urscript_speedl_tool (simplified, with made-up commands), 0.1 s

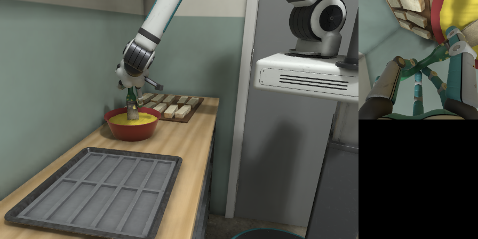R -177 199 936, -27 47 84, -95 0 -31, 18, tips 0 -17 147, 89 -29 145, 9 13 146, -10 14 147, -96 -31 142. Base. Camera 1205, 1 34 94, 100 -2 0

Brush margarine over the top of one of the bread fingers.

speedl(in_tool([0.010, 0.000, 0.018, 0.00, 0.00, 0.00]), a=5)
rq_move(250)
set_thumb([0.000, 0.000, 0.000])
set_index([0.000, 0.000, 0.000])
set_middle([0.000, 0.000, 0.000])
set_ring([0.000, 0.000, 0.000])
set_little([0.000, 0.000, 0.000])
set_base([0.000, 0.000, 0.00])
